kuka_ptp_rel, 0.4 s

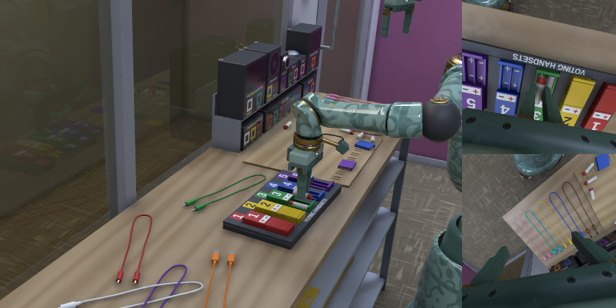R joints 140 38 -104 99 -99 118 -151, 479 -185 1109, 0 0 -100, 19 98 0, 110. L joints 109 106 -105 100 117 -99 34, 318 607 858, 0 0 -100, -17 99 0, 13. Torso joints 242. Base. Camera -379 1810 1555, 56 -73 -40, -78 -62 4

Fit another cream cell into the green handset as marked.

L: PTP_REL {A1 -0.32, A2 -0.32, A3 -1.21, A4 -0.45, A5 -0.98, A6 2.06, A7 -0.98}
L: GRIP(8.8)
